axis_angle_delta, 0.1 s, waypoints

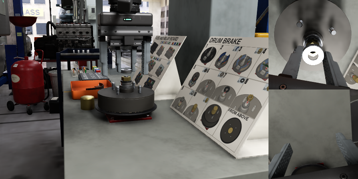R 429 -284 196, 0 0 -100, -100 1 0, 80. L 502 -1 162, 0 1 -100, 100 -1 0, 37. Camera 290 -846 274, 27 94 -21, 96 -27 0

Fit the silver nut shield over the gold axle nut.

right position: 0.1 0.1 0.1; rotation: 0.39 -0.31 0.87 0.6
left position: 0.0 0.0 -0.3; rotation: -0.88 -0.46 -0.15 0.2; gripper: 0.0
